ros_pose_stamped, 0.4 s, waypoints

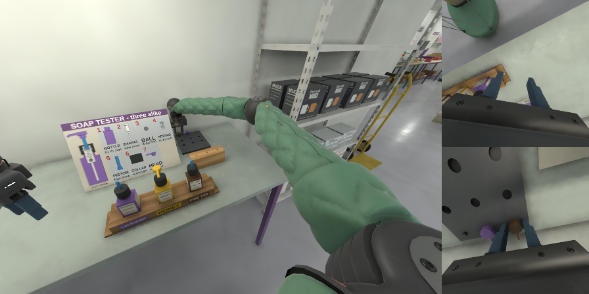R 1046 -165 36, 17 0 -99, 0 100 0, 33. L 519 284 212, 0 0 -100, 61 79 -1, 51. Base. Camera 143 -36 541, 73 -36 -58, -44 -90 1
right_pose: {position: {x: 1.0459, y: -0.1649, z: 0.0363}, orientation: {x: -0.002, y: 0.996, z: -0.001, w: 0.085}}
right_gripper: {position: 0.0325}
left_pose: {position: {x: 0.5189, y: 0.2841, z: 0.2119}, orientation: {x: -0.324, y: -0.946, z: 0.002, w: 0.002}}
left_gripper: {position: 0.0505}
base: {forward: 0.0000, left: 0.0000, turn_left: 0.000}

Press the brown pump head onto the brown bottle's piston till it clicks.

right_pose: {position: {x: 1.0460, y: -0.1646, z: 0.0365}, orientation: {x: -0.001, y: 0.996, z: -0.002, w: 0.084}}
right_gripper: {position: 0.0178}
left_pose: {position: {x: 0.5190, y: 0.2840, z: 0.2119}, orientation: {x: -0.324, y: -0.946, z: 0.002, w: 0.002}}
